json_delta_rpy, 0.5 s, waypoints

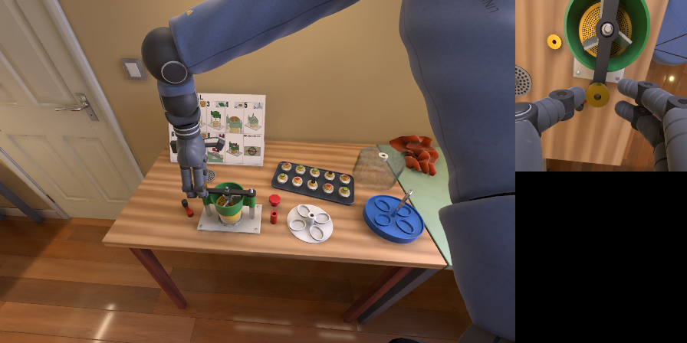R 603 77 166, 0 1 -100, -99 15 0, 36, tips 0 -30 177, 15 29 178, -15 29 178. Base. Camera 139 -17 619, 73 -12 -67, -17 -99 0

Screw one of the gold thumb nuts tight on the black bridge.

{"arm": {"position": {"x": -28.9, "y": -16.2, "z": 0.3}, "grip": 0.17, "thumb": {"thumb_x": 0.0, "thumb_y": 2.5, "thumb_z": -0.7}, "index": {"index_x": 0.0, "index_y": 0.1, "index_z": -0.1}, "middle": {"middle_x": 0.0, "middle_y": 0.9, "middle_z": -0.1}}, "base": {"forward": 0.1, "left": 0.0, "turn_left": 0.0}}
